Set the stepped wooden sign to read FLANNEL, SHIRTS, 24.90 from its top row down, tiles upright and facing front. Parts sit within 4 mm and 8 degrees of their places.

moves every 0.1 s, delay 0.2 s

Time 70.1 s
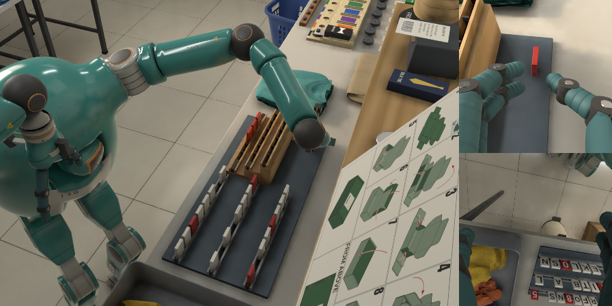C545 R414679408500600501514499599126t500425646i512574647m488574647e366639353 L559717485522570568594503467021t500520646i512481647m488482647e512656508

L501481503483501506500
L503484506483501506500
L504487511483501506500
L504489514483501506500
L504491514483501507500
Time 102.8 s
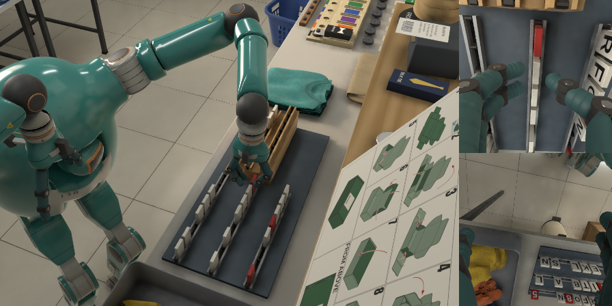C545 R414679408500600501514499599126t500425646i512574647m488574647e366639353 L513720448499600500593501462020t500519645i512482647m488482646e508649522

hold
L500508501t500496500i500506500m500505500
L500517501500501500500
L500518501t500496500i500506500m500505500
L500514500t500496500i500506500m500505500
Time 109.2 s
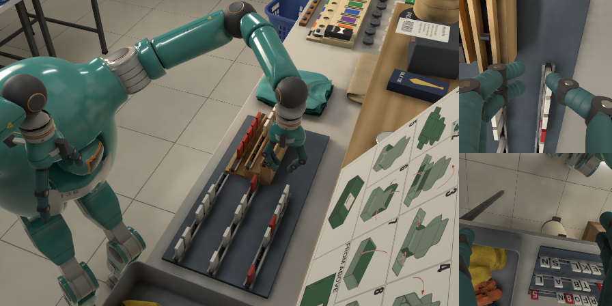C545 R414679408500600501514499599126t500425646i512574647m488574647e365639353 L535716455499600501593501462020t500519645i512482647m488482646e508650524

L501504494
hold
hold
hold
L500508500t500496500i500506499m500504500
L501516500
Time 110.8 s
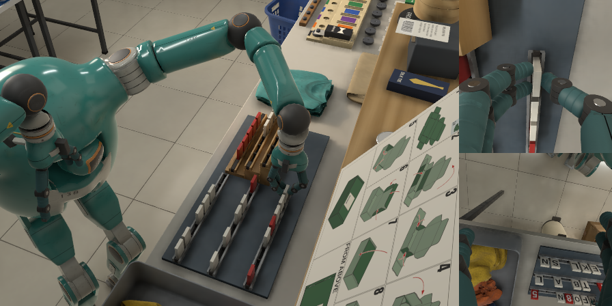C545 R414679408500600501514499599126t500425646i512574647m488574647e366639353 L537727447500600500592500462006t500513646i512490647m488490647e510652516

L501471500i500513494m500512495
L500460501
L499454503501500501500
L498455508
L493465521
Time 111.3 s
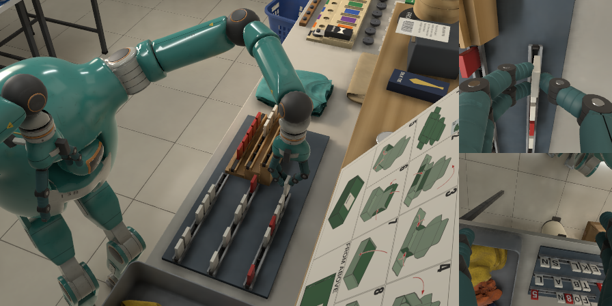C545 R414679408500600501514499599126t500425646i512574647m488574647e366639353 L537716447500600500592500462002t500510645i512491646m488490646e509649517

L489477536500499501500
L487488546
L486497550500500501500
L485503551
L485505550501501501500
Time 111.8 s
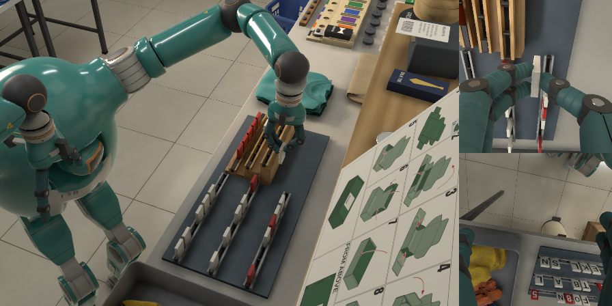C545 R414679408500600501514499599126t500425646i512574647m488574647e366639353 L533699462499600500593501462002t500510645i512491646m488490646e505647530

L485506548
L487505543501500501500
L491504532
L495503519
L497501509500500501500
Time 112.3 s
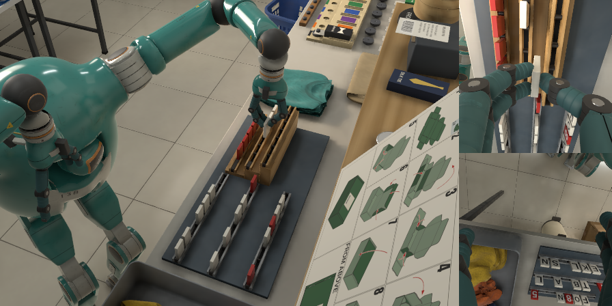C545 R414679408500600501514499599126t500425646i512574647m488574647e365639353 L525701488499600501592502462002t500510645i512491646m488490646e496656554

L499500502500500501500
hold
hold
L500510499
L500521499501499500500
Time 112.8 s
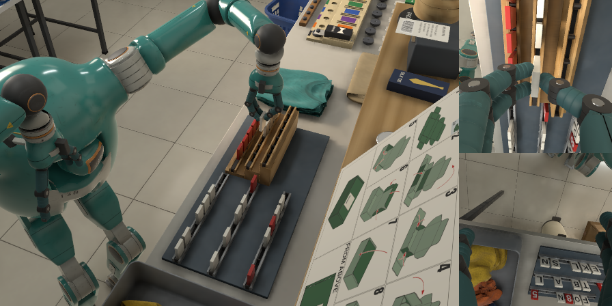C545 R414679408500600501514499599126t500425646i512574647m488574647e365639353 L523702493497600501592503462002t500510645i512491646m488490646e493658559

L501526500
L500525500
L500519500
L500513500
L500510500
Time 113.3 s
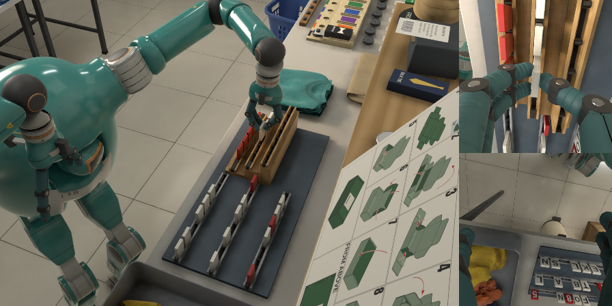C545 R414679408500600501514499599126t500425646i512574647m488574647e366639353 L524712493497600502593503462002t500510645i512491646m488490646e493658559

L500508500
L500505500
hold
hold
L500501500t500493497i500506498m500506498
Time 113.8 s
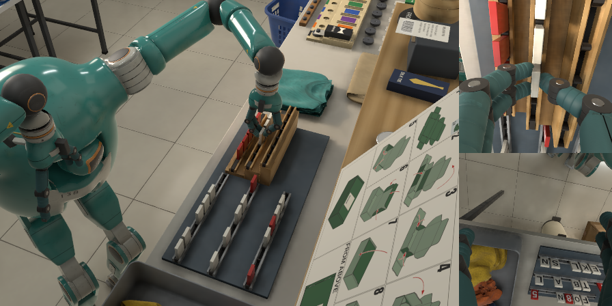C545 R414679408500600501514499599126t500425646i512574647m488574647e366639353 L524717493497600502593503463002t500510645i512491646m488490646e493659559

L500500500t500500501i500501500m500501500
Lt500501500i500498500m500498500
Lt500502500i500497500m500497500
L500499500t500503499i500496500m500496500
L500497500t500507500i500493500m500494500
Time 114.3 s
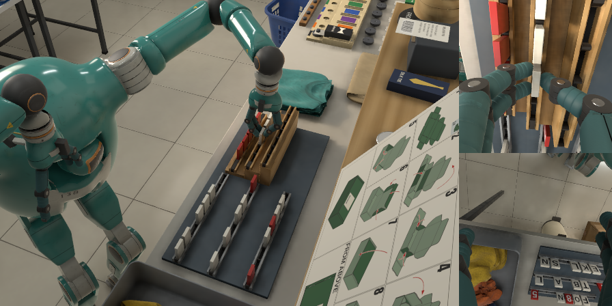C545 R414679408500600501514499599126t500425646i512574647m488574647e366639353 L524717493497600502593503463005t500512646i512490647m488489647e493659559

L500492499t500506500m500494500
L498486495
L495480483499500499500
L492478469
L489486457
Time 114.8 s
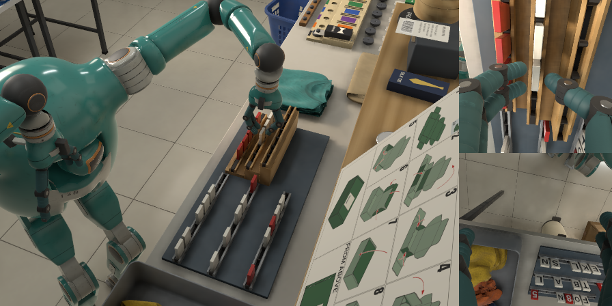C545 R414679408500600501514499599126t500425646i512574647m488574647e366639353 L523713492497600502593503463019t500519645i512483647m488482646e493658559

L487497451
L486507449
L486513449499500499500e517490457
L486518450e514490456
L486518451499501499500
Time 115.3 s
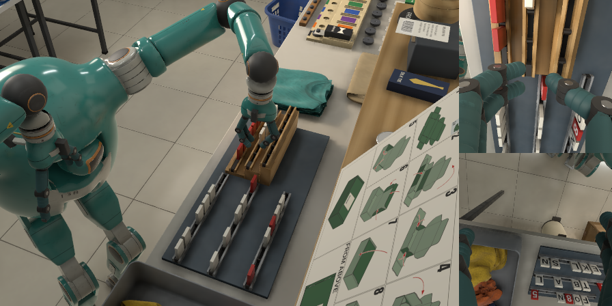C545 R414679408500600501514499599126t500425646i512574647m488574647e366639353 L517709470498600502593502462020t500519645i512482647m488482646e503652542

L487517454
L489516458499500499500
L492512469
L495507481
L498503492
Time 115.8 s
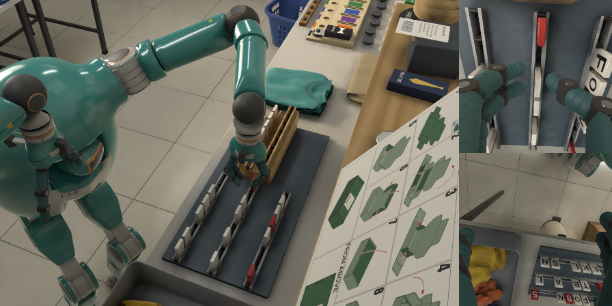C545 R414679408500600501514499599126t500425646i512574647m488574647e366639353 L511718444500600501592501462020t500519645i512482647m488482646e509650518

hold
hold
L500509500t500496500i500504500m500504500
L500517500i500505500m500505500
L500518501t500496500i500505500
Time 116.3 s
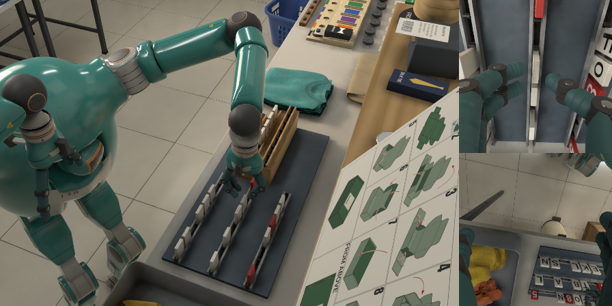C545 R414679408500600501514499599126t500425646i512574647m488574647e366639353 L509720439500600500593500462020t500519645i512482647m488482646e510650513

L500514501t500496500i500505500m500505500
L500508500t500496500i500505500m500505500
Lt500496500i500505500m500505500
Lt500496500i500505500m500505500
Lt500498499i500502499m500502499
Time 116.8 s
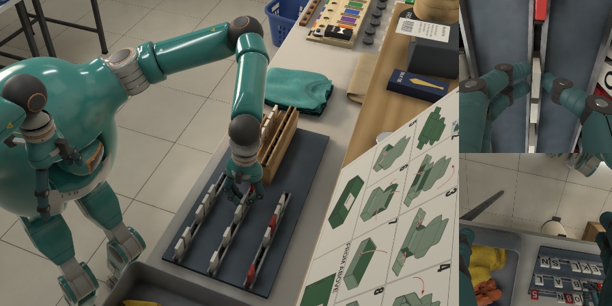C545 R414679408500600501514499599126t500425646i512574647m488574647e366639353 L509727439500600500593500462008t500513645i512489647m488488647e511653512

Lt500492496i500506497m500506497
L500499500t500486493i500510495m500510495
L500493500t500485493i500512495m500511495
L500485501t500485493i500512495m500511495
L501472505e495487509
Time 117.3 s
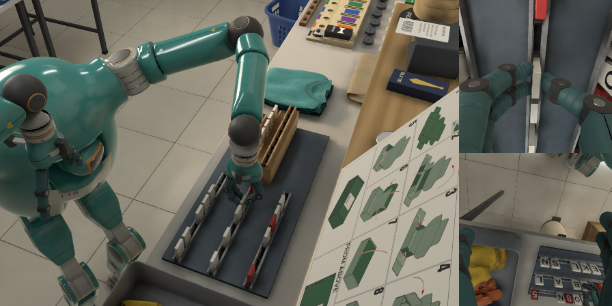C545 R414679408500600501514499599126t500425646i512574647m488574647e366639353 L509727439500600500593500462003t500511645i512491646m488491646e511653512

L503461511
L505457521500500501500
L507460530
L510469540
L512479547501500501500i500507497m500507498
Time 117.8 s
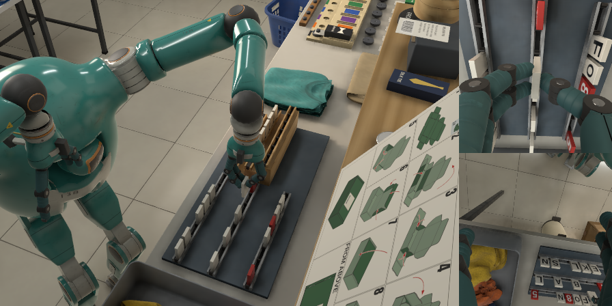C545 R414679408500600501514499599126t500425646i512574647m488574647e365639353 L510712444499600500592501462003t500511645i512491646m488491646e508648519

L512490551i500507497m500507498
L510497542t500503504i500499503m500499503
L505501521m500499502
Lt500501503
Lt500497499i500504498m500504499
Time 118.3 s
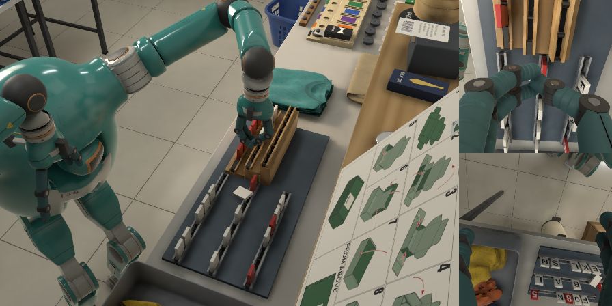C545 R414679408500600501514499599126t500425646i512574647m488574647e365639353 L516702468498600500592501462000t500504643i512496645m488496645e503651540

L500500499500502500500t500496497i500505497m500505498
L499500499500509501500t500504499i500496499m500496500
L499500498500516501500t500517501i500484501m500484501
L499500497500518501500t500523501i500482500m500482500
L498500497500518502500i500481500m500481500
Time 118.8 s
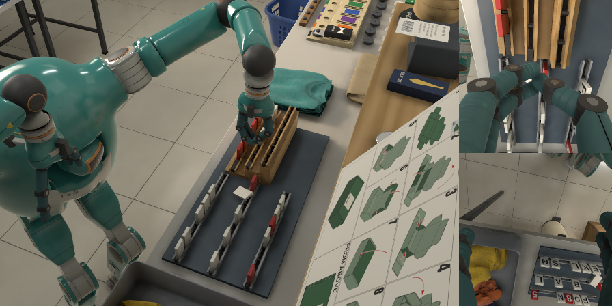C545 R414679408500600501514499599126t500425646i512574647m488574647e365639353 L516702468498600501590502456000t500506644i512496646m488496646e503651541

L498500497500519502500t500510500i500487500
L498500496500519501500
L498500495500519501500
L497500495501518501500
L496500494501518501500
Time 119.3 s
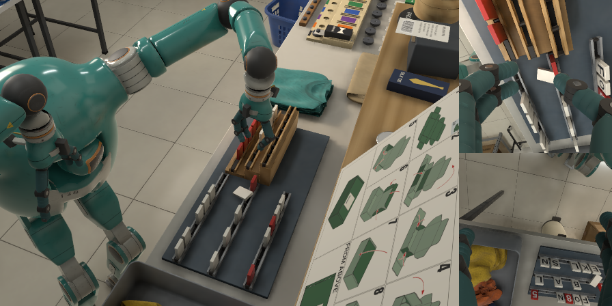C545 R414679408500600501514499599126t500425646i512574647m488574647e366639353 L515702467496600502570504428037t500528645i512474646m488474646e503651539

L496500492501518502500
L495500491501519502500
L495500491501519501500e502495489
L495500491501518501500
L495499491501518501500
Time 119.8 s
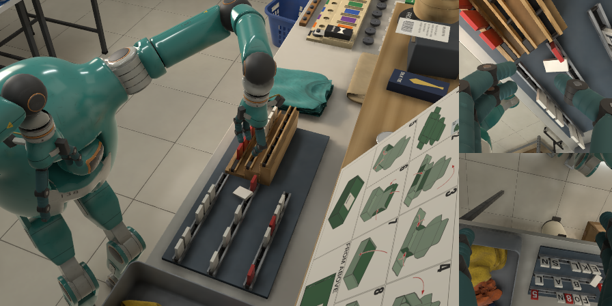C545 R414679408500600501514499599126t500425646i512574647m488574647e366639353 L513702463494600505541507409039t500529645i512472646m488473646e505650534

L495500492501518501500
L496501492501518501500
L496501491501519501500
L495501491501519501500
L495501491501518501500
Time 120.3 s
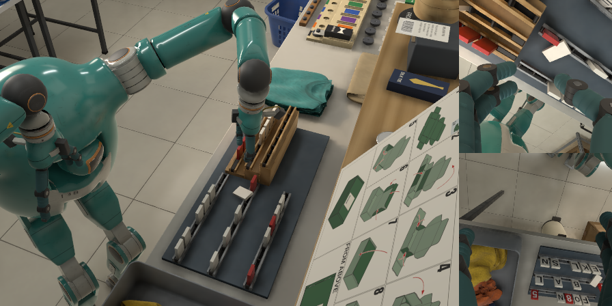C545 R414679408500600501514499599126t500425646i512574647m488574647e366639353 L510702459494599509508509401039t500529645i512472646m488473646e507649528

L495502492501518500500
L495502492502518500500
L495505492502516500500
L495517492501510500500e502501491
L496529494e503505494
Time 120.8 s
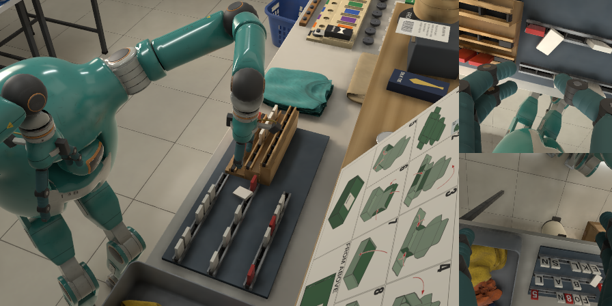C545 R414679408500600501514499599126t500425646i512574647m488574647e366639353 L508703454496599513473511404039t500529645i512472646m488473646e508649521

L498534497e504509497
L500533499e504510499
L500525500e502505500
L500515500e501503500
hold
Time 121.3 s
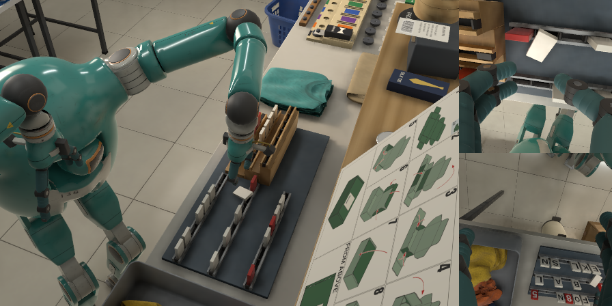C545 R414679408500600501514499599126t500425646i512574647m488574647e365639353 L506716452497599514465512407039t500529645i512472646m488473646e510652518

hold
L500499500
hold
L500501500
L500504501499500501500
L500509502
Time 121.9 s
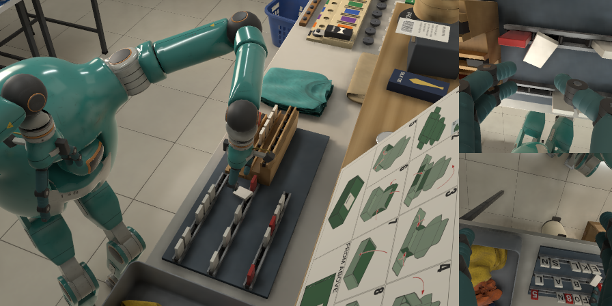C545 R414679408500600501514499599126t500425646i512574647m488574647e366639353 L506720451498599514465512407039t500529645i512472646m488473646e510652518

L500514502
L501517502500499500500
L501515502
L500511502499499501500
L499509502
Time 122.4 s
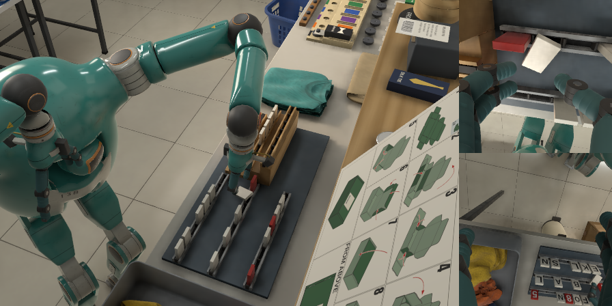C545 R414679408500600501514499599126t500425646i512574647m488574647e366639353 L506726452497599513466511407039t500529645i512472646m488473646e511655518

L500509502
L500509501
L500507501
L499505501
L499505501
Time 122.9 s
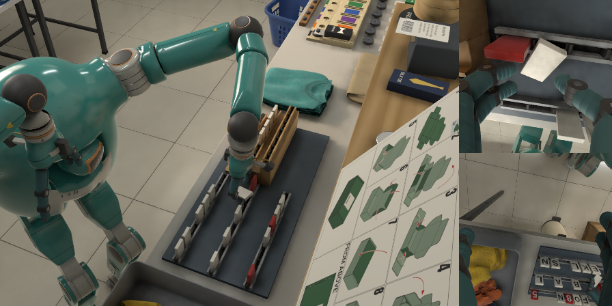C545 R414679408500600501514499599126t500425646i512574647m488574647e366639353 L506731453496599512467510406039t500529645i512472646m488473646e511657519

L500504500
L501503500
hold
L500501500
hold
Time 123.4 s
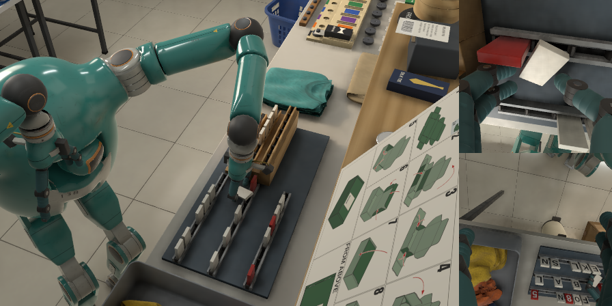C545 R414679408500600501514499599126t500425646i512574647m488574647e366639353 L506733453496599512467510406039t500529645i512472646m488473646e512657519

hold
Lt500499500i500501500m500501500
Lt500490500i500510500m500505500
hold
Lt500495500i500505500m500505500
Lt500501500i500500499m500505500
Lt500501500
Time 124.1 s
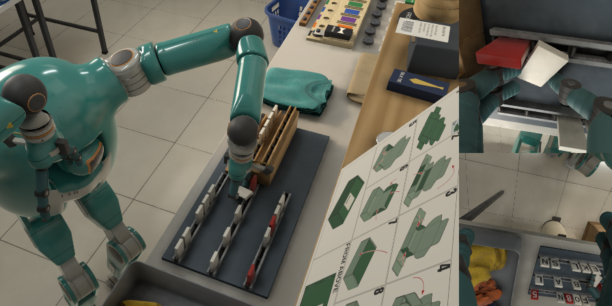C545 R414679408500600501514499599126t500425646i512574647m488574647e366639353 L506734453496599512467510406027t500522646i512478647m488477646e512657519

Lt500497499i500503499m500500499
Lt500493498i500505499m500501499
Lt500490497i500508499m500503499
Li500509498m500504499
hold
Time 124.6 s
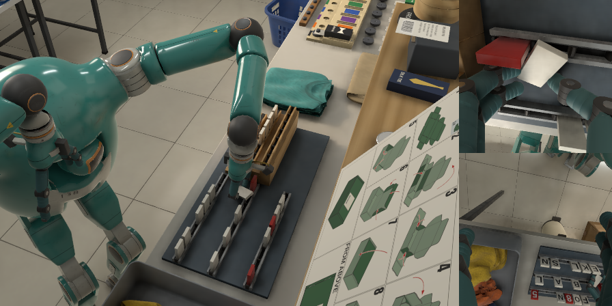C545 R414679408500600501514499599126t500425646i512574647m488574647e366639353 L506734453496599512467510406024t500521645i512478646m488480646e512657519

Li500511497
hold
Lm500501500
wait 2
L499499500
L498497499
L496496498
L494496496501499502500
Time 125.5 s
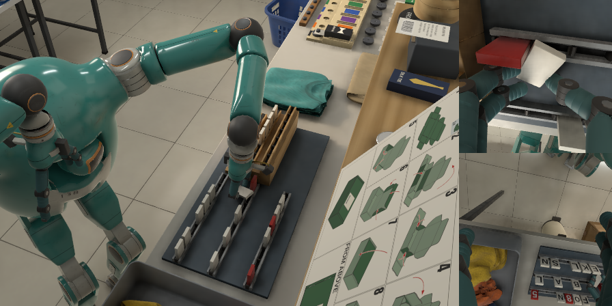C545 R414679408500600501514499599126t500425646i512574647m488574647e366639353 L506734453496599512467510406021t500519645i512478647m488485645e512657519

L493497495502497505500
L492497494503495508500
L492498494505494511500
L493499494506493512500
L494500494506492513500
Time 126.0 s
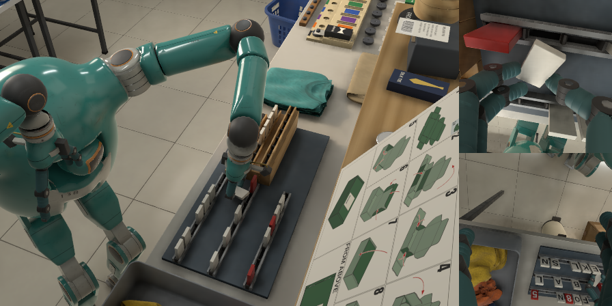C545 R414679408500600501514499599126t500425646i512574647m488574647e366639353 L503732451489598514470510405021t500519645i512478647m488485645e512657516

L495501495505492513500e501503487
L496503496505493513500e502506488
L497503496505493512500e502509490
L498503497503495509500t500494499i500512497e501505492
L498506499502497505500
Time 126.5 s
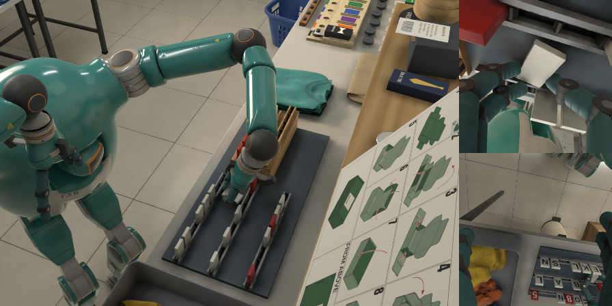C545 R414679408500600501514499599126t500425646i512574647m488574647e366639353 L499732449463591521480514403021t500519645i512478647m488485645e513660508

L500502499501498502500
L500502500
hold
hold
Lt500496499i500505498
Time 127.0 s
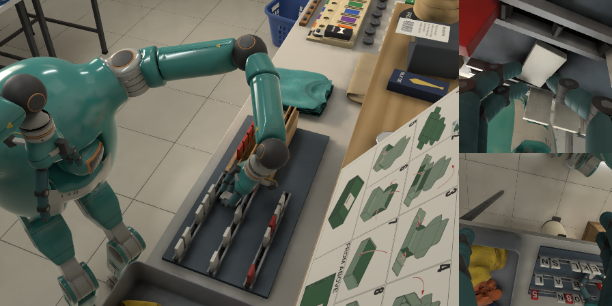C545 R414679408500600501514499599126t500425646i512574647m488574647e366639353 L498733448453586522484516403021t500520646i512478647m488485645e514662506

Lt500500499i500501500
Lt500502500i500499500m500498500
Lt500503500i500498500m500497500
Lt500504500i500496500m500495500
Lt500507500i500493500m500492501
Li500496500m500492502
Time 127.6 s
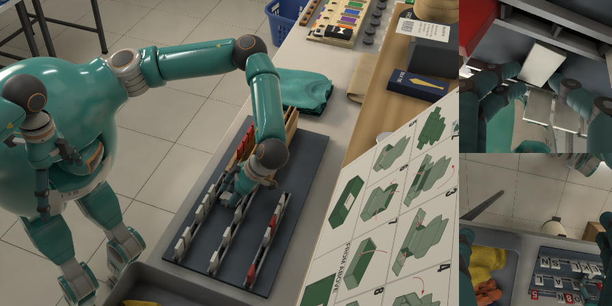C545 R414679408500600501514499599126t500425646i512574647m488574647e366639353 L498733448454586522484516403026t500523646i512476647m488483645e514662506

Li500498499m500493501
hold
hold
Lt500501500m500498500
hold
hold
